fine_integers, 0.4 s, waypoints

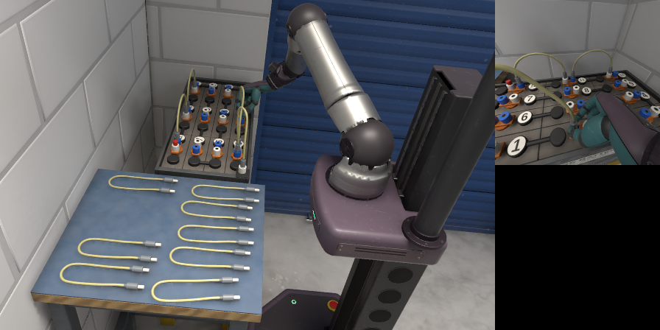R 346 -486 57, 26 49 -83, 87 -50 -2, 2, tips 18 35 124, 16 60 125, 7 45 63, -10 43 56, -22 42 51. Base. Camera 331 764 792, -1 -79 -61, -99 -5 9
34578,-48604,5683,-23753,-13643,-7123,186,1799,3527,12413,1568,5958,12486,679,4468,6269,-1035,4298,5581,-2187,4180,5109,0,0,0

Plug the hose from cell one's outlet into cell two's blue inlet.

34750,-48607,7514,-23797,-13753,-7309,589,1845,3213,12429,1574,6209,12501,673,4422,6310,-1011,4247,5594,-2127,4105,5138,1,-1,0
